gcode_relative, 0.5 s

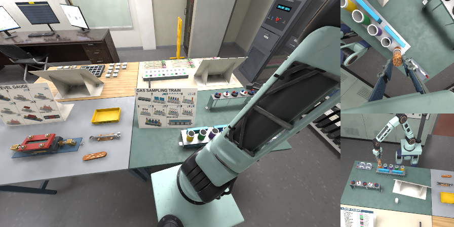R 225 -396 257, -1 1 -100, 76 -65 -1, 33. Base. Head -16 52. Camera -8 114 754, 59 -17 -79, -28 -96 0

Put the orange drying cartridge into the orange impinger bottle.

G91 G1 X0.3 Y0.5 Z-8.5 A0.0 B0.0 C0.0 S18.4
